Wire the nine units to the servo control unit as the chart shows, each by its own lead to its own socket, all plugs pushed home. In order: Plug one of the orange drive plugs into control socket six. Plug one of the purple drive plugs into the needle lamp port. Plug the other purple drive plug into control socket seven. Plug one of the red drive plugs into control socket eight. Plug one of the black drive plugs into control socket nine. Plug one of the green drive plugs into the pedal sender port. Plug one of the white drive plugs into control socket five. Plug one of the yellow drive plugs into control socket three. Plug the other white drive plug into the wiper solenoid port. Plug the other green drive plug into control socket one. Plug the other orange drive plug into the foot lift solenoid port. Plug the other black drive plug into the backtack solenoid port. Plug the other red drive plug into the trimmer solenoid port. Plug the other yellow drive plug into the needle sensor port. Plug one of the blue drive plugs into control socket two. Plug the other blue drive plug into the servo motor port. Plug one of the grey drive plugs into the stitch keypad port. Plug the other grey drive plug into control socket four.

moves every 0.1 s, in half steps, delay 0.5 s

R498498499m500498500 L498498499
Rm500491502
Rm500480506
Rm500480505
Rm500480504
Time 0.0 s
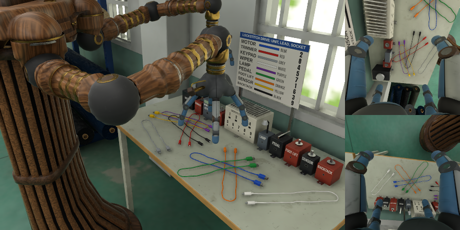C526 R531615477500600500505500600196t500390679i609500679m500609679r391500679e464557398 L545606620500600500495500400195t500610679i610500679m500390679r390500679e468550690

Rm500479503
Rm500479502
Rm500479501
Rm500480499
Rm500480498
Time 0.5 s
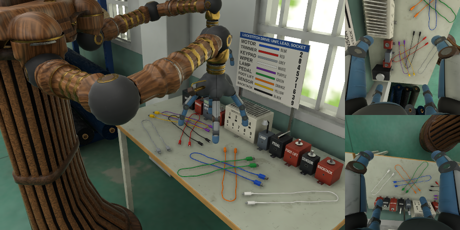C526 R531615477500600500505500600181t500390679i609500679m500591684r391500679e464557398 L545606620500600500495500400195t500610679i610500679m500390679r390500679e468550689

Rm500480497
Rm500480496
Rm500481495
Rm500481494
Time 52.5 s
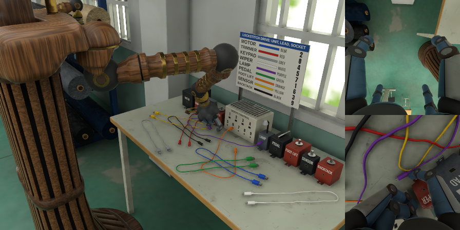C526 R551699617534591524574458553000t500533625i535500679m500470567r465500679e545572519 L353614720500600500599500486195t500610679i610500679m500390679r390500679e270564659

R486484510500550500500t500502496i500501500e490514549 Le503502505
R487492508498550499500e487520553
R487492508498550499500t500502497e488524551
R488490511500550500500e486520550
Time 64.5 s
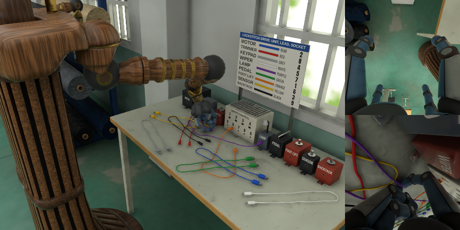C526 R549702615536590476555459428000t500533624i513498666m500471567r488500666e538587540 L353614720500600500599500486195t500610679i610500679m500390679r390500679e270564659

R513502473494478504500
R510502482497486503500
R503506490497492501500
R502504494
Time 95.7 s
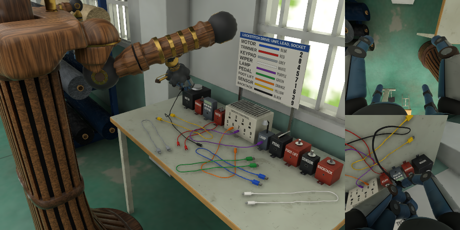C526 R509644638524584549535445576000t500533624i513498664m500471567r487498666e540543520 L353614720500600500599500486195t500610679i610500679m500390679r390500679e270563659

R438486581502456501500e483526570
R433498581502460501500e481540578
R432510579502464501500e478550581
R433520577502470501500e473556584
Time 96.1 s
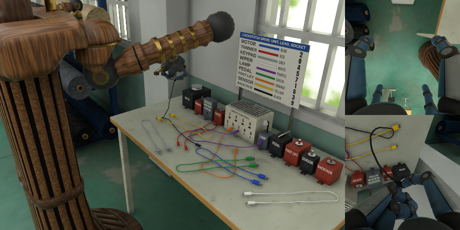C526 R495634657502583556502444583000t500533625i513498664m500471567r487498666e538544528 L353614720500600500599500486195t500610679i610500679m500390679r390500679e270563659

R432528574502474501500e466558586
R430534572502474501500e460560584
R432536573502474501500e454564582
R433538571503476499500e445562585
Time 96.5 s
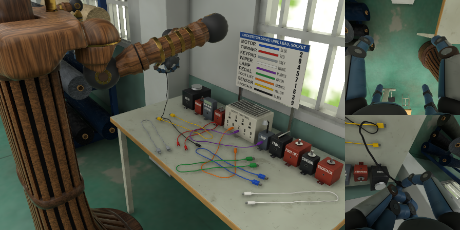C526 R483633673486582555479443580000t500533624i513498664m500471567r487498666e534551544 L353614720500600500599500486195t500610679i610500679m500390679r390500679e270563659

R434546567501476498500e440568579
R433556562499476497500e432568581
R438564555499476497500e425568576
R441572546499478497500e426570566
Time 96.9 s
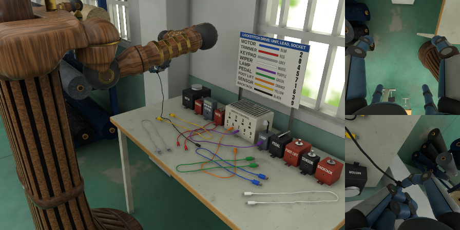C526 R465641693473582550461443572000t500533624i513498664m500471567r487498666e526564563 L353614720500600500599500486195t500610679i610500679m500390679r390500679e270563659

R451574534499480497500e430562553
R460568525499484496500
R474542515499490496500
R484530505499494497500
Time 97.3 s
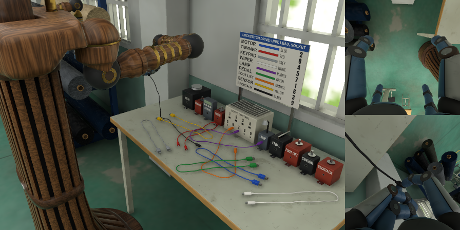C526 R451653707464583543448444564000t500533624i513498664m500471567r487498666e512578579 L353614720500600500599500486195t500610679i610500679m500390679r390500679e270563659

R494512500
R499502497503500499500
hold
hold
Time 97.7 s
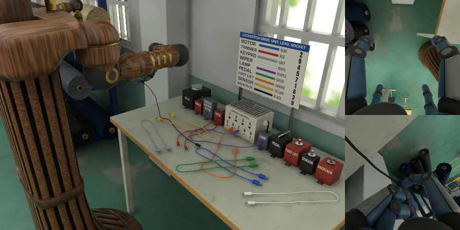C526 R442667714461585536439447558000t500533624i513498664m500471567r487498666e499588589 L353614720500600500599500486195t500610679i610500679m500390679r390500679e270563659

hold
hold
hold
R499496496
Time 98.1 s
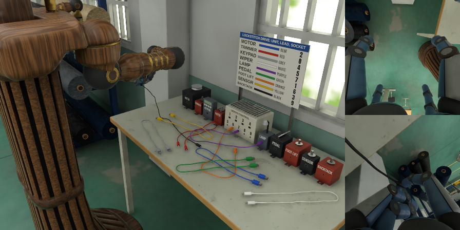C526 R441669714461585536438447557000t500533624i513498664m500471567r487498666e498590589 L353614720500600500599500486195t500610679i610500679m500390679r390500679e270563659

hold
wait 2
R498502493498494499500
R494510485498484499500
R488526477499472497500
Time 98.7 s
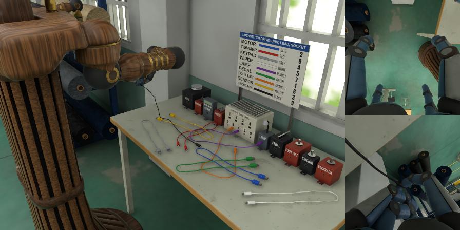C526 R441669714461585536438447557000t500533624i513498664m500471567r487498666e498590589 L353614720500600500599500486195t500610679i610500679m500390679r390500679e270563659

R487538470497462495500e466528514
R485540468497456495500e455528523
R488540467497454495500e451528522
R487540462497454495500e451526522
R490536461497456495500e453520521
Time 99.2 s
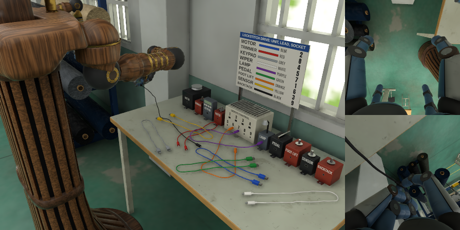C526 R440672712458585531431448550000t500533624i513498664m500471567r487498666e496593590 L353614720500600500599500486195t500610679i610500679m500390679r390500679e270563659

R493532458497456495500
R493530456500456494500
R496526454500456494500
R497526451499454496500
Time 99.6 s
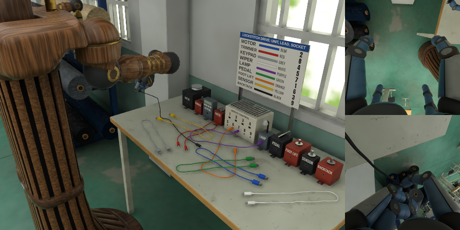C526 R437680705454587516417451528000t500533625i513498664m500471567r487498666e489598593 L353614720500600500599500486195t500610679i610500679m500390679r390500679e270563659

R499524451499454496500
R500524449499456496500e476502509
R500524449501458496500
R501524452501460498500
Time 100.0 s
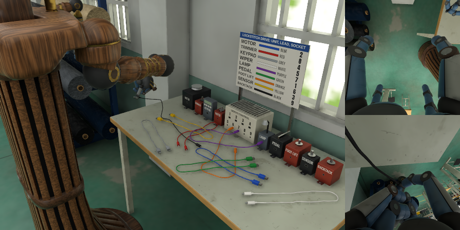C526 R435688696454589500411454499000t500533624i513498664m500471567r487498666e484602595 L353614720500600500599500486195t500610679i610500679m500390679r390500679e270563659

R504526455499466497500
R505528459501472498500
R504524468501478498500
R504520474501484498500
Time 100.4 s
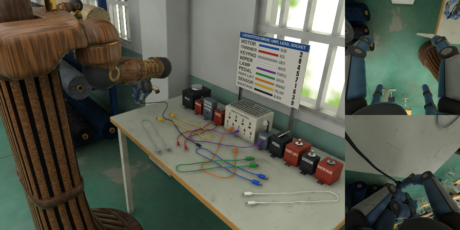C526 R435694685459590485415457469000t500533624i513498664m500471567r487498666e482603595 L353614720500600500599500486195t500610679i610500679m500390679r390500679e270563659

R502512482501490498500
R502508486500494500500
hold
hold
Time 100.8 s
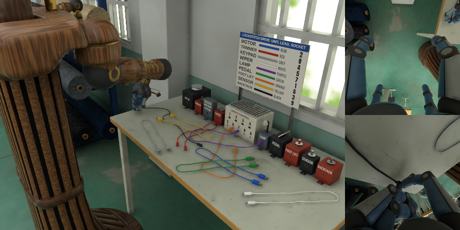C526 R436700676465591477425458449000t500533624i513498664m500471567r487498666e483606594 L353614720500600500599500486195t500610679i610500679m500390679r390500679e270563659

hold
Ri508500503r493500500
Rt500502498i508501500r492501500
Ri508502500r492502500
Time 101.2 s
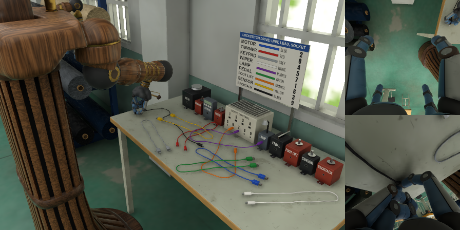C526 R437703673467591474429459443000t500532624i513498664m500471567r487498665e483607594 L353614720500600500599500486195t500610679i610500679m500390679r390500679e270563659

Ri512502504r487502505
Ri516501508r485501508
Rt500501496i508500506r492500506
Ri505499505r495499505
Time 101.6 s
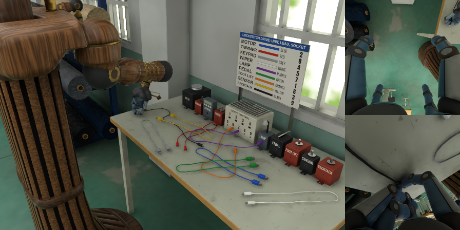C526 R437703673467591474429458443000t500533625i516498665m500471567r483498665e483607594 L353614720500600500599500486195t500610679i610500679m500390679r390500679e270563659

Ri502498504r497498504
Rt500501497i501498504r497497504
Ri502497504r497496504
Ri504496504r495495504
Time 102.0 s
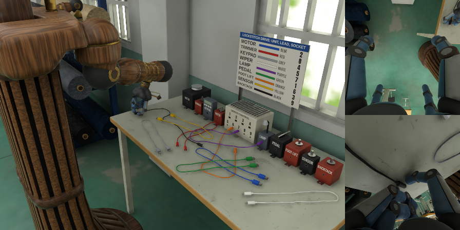C526 R437702673467591474429458443000t500533625i527501669m500471567r473501669e483607594 L353614720500600500599500486195t500610679i610500679m500390679r390500679e270563659

Ri507495505r493494505
R497506495t500502496i505497502r495497502
R498494493
R500476487i505498502r495498502
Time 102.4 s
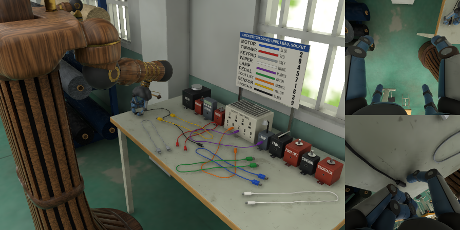C526 R437702673467591474429459443000t500533625i527500672m500471567r472501672e483607594 L353614720500600500599500486195t500610679i610500679m500390679r390500679e270563659

R507440477500496500500i505500502r495500502e534464492
R517408466500494500500i501502501r500502501e553446486
R531402451500490500500i499502501e562448476
R543414438500484500500i498502500r502502500e566456467
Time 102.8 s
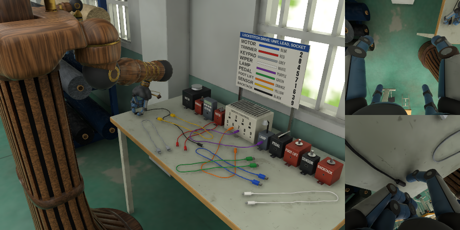C526 R437701673467591474429458443000t500533625i528499672m500471567r472499673e484607594 L353614720500600500599500486195t500610679i610500679m500390679r390500679e270563659

R554430431497480501500i498501501r502501501e564462460
R560448425497476501500i499501501e557474462
R567470419497472501500r500500501e557482453
R568486413497470501500i501500501r499500501e553488452
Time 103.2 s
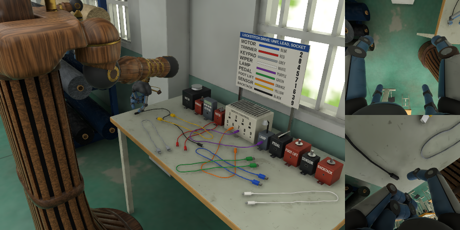C526 R440685666469591473431460440000t500533625i533499675m500471567r468499675e497597589 L353614720500600500599500486195t500610679i610500679m500390679r390500679e270563659

R569496411497468501500i502500501r498500501e550492449
R572496410498468499500i502500501e549490447
R570498409496468499500r498500501e545490447
R570498409496468499500i501500501r499500501e545490441
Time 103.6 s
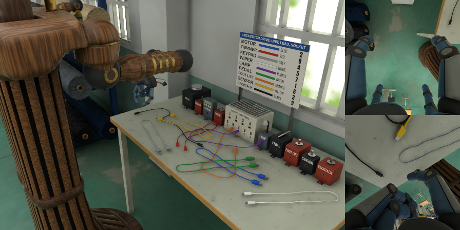C526 R453674650474592469442460429000t500533626i531500676m500471567r469500676e512590577 L353614720500600500599499486195t500610679i610500679m500390679r390500679e270563659

R568498407497468501500e543488440
R568500407497468501500i501500501r499500501e543486434
R570498407498468499500t500500498i501500501r499500501e538486435
R570498407498468499500i501500501r499500501e538482428
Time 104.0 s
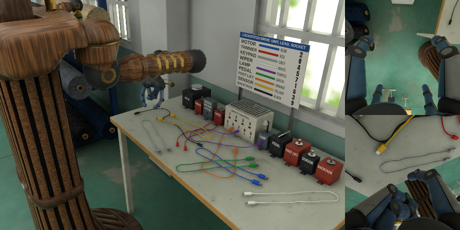C526 R466674633481592465458460419000t500533625i533500677m500471567r468500677e525587564 L353614720500600500599499486195t500610679i610500679m500390679r390500679e270563659

R568500407498468499500e534484429
R568504407498470499500t500501497e530484428
R565510410498474499500e529484425
R562520413498476499500t500501496e524490426
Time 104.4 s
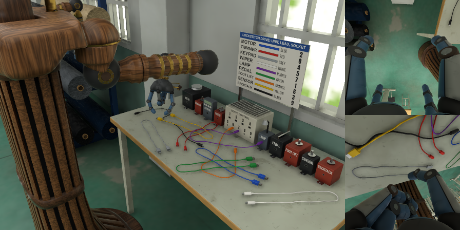C526 R484673611491591460481459411000t500533625i534500678m500471567r466500678e535584548 L353614720500600500599499486195t500610679i610500679m500390679r390500679e270563659

R557530422498480499500t500502496e517502434
R549540434498486499500t500502497e511510447
R529552455500492500500e506518468
R516548478501496498500t500501498e501520492
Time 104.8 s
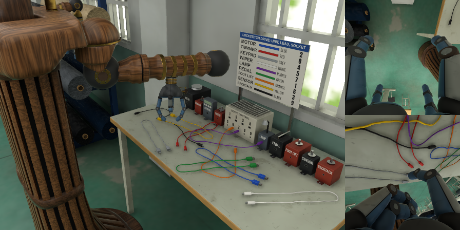C526 R497674594499591459499459409000t500533625i535500679m500471567r465500679e542580530 L353614720500600500599499486195t500610679i610500679m500390679r390500679e270564659

R504534493t500500498
R501520498
hold
Rt500501497
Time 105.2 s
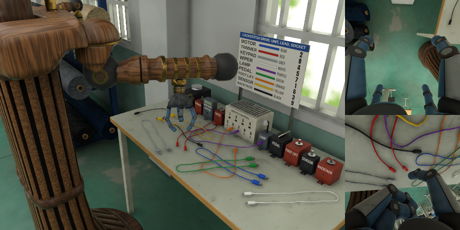C526 R508682578505591459511459410000t500533625i535500679m500471567r465500679e545582517 L353614720500600500599500486195t500610679i610500679m500390679r390500679e270563659

R499498496t500502496
hold
Rt500502497
hold
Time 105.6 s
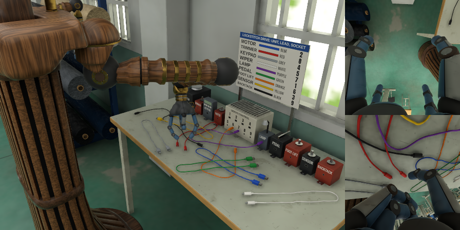C526 R509689577506591459512458410000t500532625i535500679m500471567r465500679e545585518 L353614720500600500599500486195t500610679i610500679m500390679r390500679e270563659

Rt500501498
Rt500500498
hold
hold
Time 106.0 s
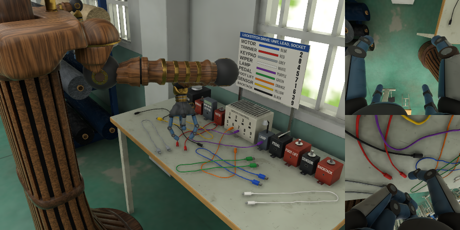C526 R509689577506591459512459410000t500533625i535500679m500471567r465500679e545585518 L353614720500600500599500486195t500610679i610500679m500390679r390500679e270563659

R501500498t500501497
Rt500502496
R501500498
Rt500502497
hold
R499500497t500501498
R505504497500502500500t500500499
R515512499499510502500t500500499
R521524501499514502500
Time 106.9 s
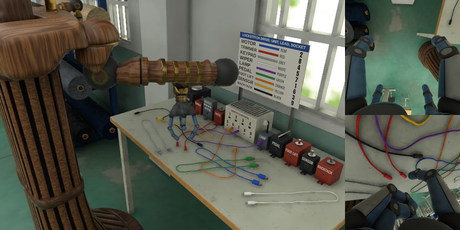C526 R510689577506591459512459410000t500533625i535500679m500471567r465500679e545585518 L353614720500600500599500486195t500610679i610500679m500390679r390500679e270563659

R521534501500512500500
R511536499502508501500t500501498
R499532497
R489522496501502498500
R482510496501500498500t500501498
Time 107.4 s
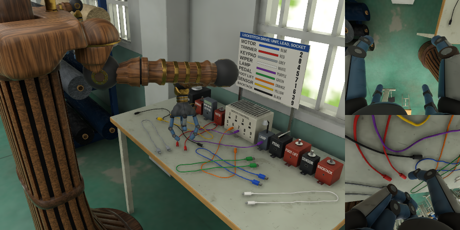C526 R512691577503591458508458409000t500532625i535500679m500471567r465500679e545587517 L353614720500600500599500486195t500610679i610500679m500390679r390500679e270563659

R486500498
R492500498t500500499
hold
Rt500501499
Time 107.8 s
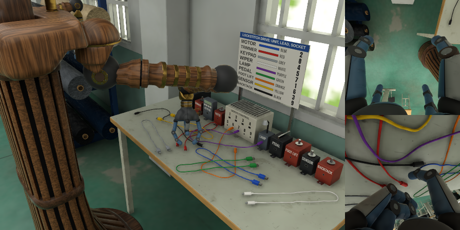C526 R513699577500591458503458409000t500533626i535500679m500471567r465500679e544592517 L353614720500600500599500486195t500610679i610500679m500390679r390500679e270563659

Rt500501498
hold
Rt500501498
hold
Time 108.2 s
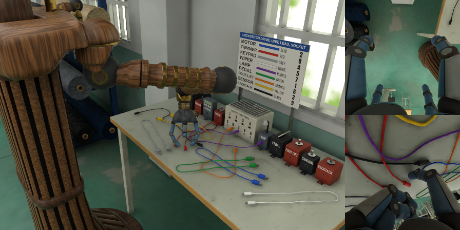C526 R511699577501591459503459409000t500532626i535500679m500471567r467500678e544593517 L353614720500600500599500486195t500610679i610500679m500390679r390500679e270563659

hold
Rt500500499i499500500
Ri498500499
hold
Rt500501498i498500499
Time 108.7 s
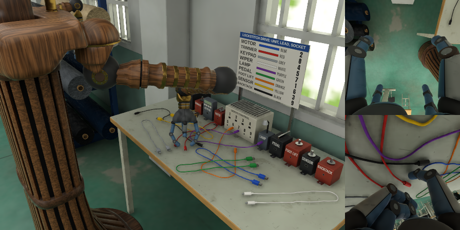C526 R511700577501591459503459409000t500533626i535500679m500471567r466500678e544593517 L353614720500600500599500486195t500610679i610500679m500390679r390500679e270563659

Ri498500499
Ri498500499
Rt500501498i498500499
Ri498500499
Ri498500499
Rt500501499i498500499
Rt500500499i498500499
Ri498500499
Rt500501499i502500501r499500501
Rt500501498i502500501
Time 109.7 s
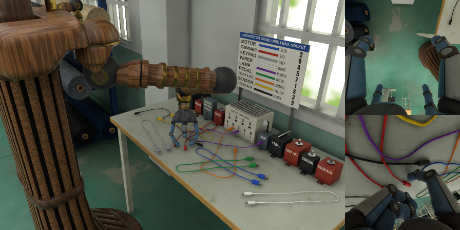C526 R511699577501591459503459409000t500532626i529500676m500471567r466500678e544593517 L353614720500600500599500486195t500610679i610500679m500390679r390500679e270563659

hold
Rt500501498i502500501
Rt500501498i502500501
Ri502500501
Rt500501499i502500501
Rt500500499
hold
Rt500501499i501500501
Rt500501498i501500501
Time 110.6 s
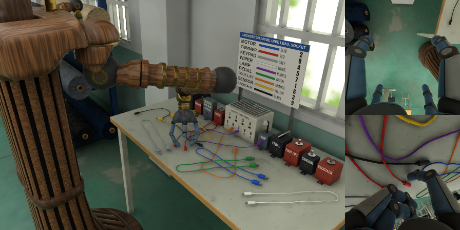C526 R511699577501591459503459409000t500533626i532500677m500471567r466500679e544593517 L353614720500600500599500486195t500610679i610500679m500390679r390500679e270563659

Ri501500501
Rt500501498i501500500
R499498497t500501498
R492498498
R488498498t500501499
R499496497t500500499
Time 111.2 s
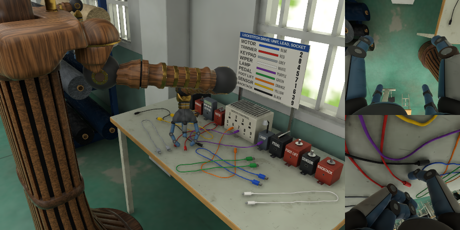C526 R511699577501591459503459409000t500532626i534500679m500471567r466500679e544593517 L353614720500600500599500486195t500610679i610500679m500390679r390500679e270563659

R509494497
Rt500501499
Rt500501498
R501500498
Rt500501498
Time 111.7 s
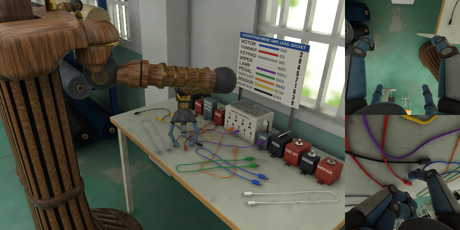C526 R510699577501591459503459409000t500533626i535500679m500471567r466500679e544593517 L353614720500600500599500486195t500610679i610500679m500390679r390500679e270563659

Rt500501498
hold
Rt500501499i499500500r501499500
Rt500500499r501500500
Ri498500499r502500499
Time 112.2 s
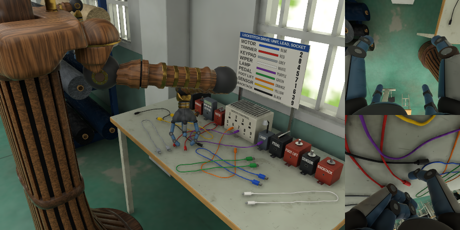C526 R511699577501591459503459409000t500532626i535500679m500471567r466500679e544592517 L353614720500600500599500486195t500610679i610500679m500390679r390500679e270563659

Rt500501499i498500499r502500499
Rt500501498i498500499r502500499
Ri498500499r502500499
Rt500501498i498500499r502500499
Rt500501498i498500499r502500499
Ri498500499r502500499
Rt500500499i498500499r502500499
Ri498500499r502500499
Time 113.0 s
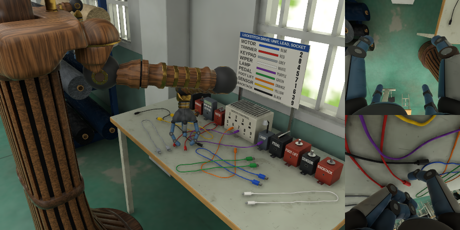C526 R511699577501591459503459409000t500532626i532500677m500471567r469500678e544592517 L353614720500600500599500486195t500610679i610500679m500390679r390500679e270563659

Ri498500499r502500499
Rt500501498i498500499r502500499
R501502496t500502496i483500491r517500491
R501518492500502500500r517500491e499504504
R500534487500504500500i484500491r517500490
R499526489i485500489r515500489
Ri485500489r515500489
R499504497i486499488r514499488
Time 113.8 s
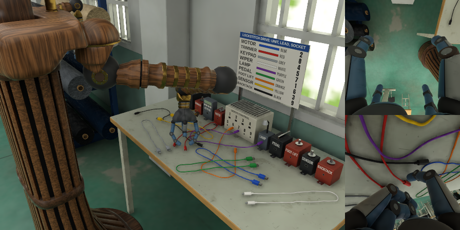C526 R511699577501591459503459409000t500532626i528500675m500471567r472500676e544592517 L353614720500600500599500486195t500610679i610500679m500390679r390500679e270563659

R499502497i486498488r514498488
R499496497
R499488497
R501474498498500499500r513500489
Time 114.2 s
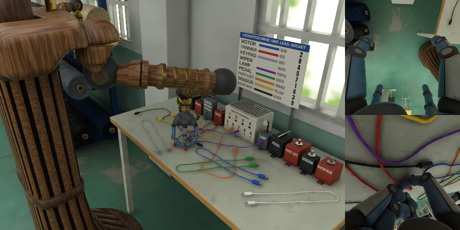C526 R511704576500591458501458409000t500533625i510501665m500471567r491501665e544594517 L353614720500600500599500486195t500610679i610500679m500390679r390500679e270563659

R501464498496500501500t500501496i487501489
R498456499489500501500
R500450500484500499500
R500448500482500498500e495472542
